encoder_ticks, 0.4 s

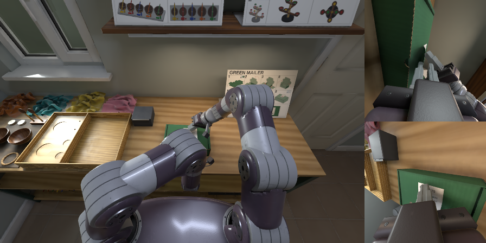R joints -3 36 22 90 -114 -37 118, 522 -45 93, 19 56 -81, 19 -83 -53, 0. L joints -56 25 56 99 53 -75 90, 425 -42 106, 97 -4 -25, 25 -1 97, 14. Torso joints 658. Base. Head 0 50. Camera 19 -1 749, 64 0 -77, 0 -100 0
2018,2457,2299,3071,751,1625,3394,0,1410,2338,2683,3170,2655,1192,3075,14,658,0,0,2048,2048,2616

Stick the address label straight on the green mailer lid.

2018,2460,2298,3069,751,1627,3397,0,1629,2132,2684,3379,2130,1365,3073,14,657,0,0,2048,2048,2616
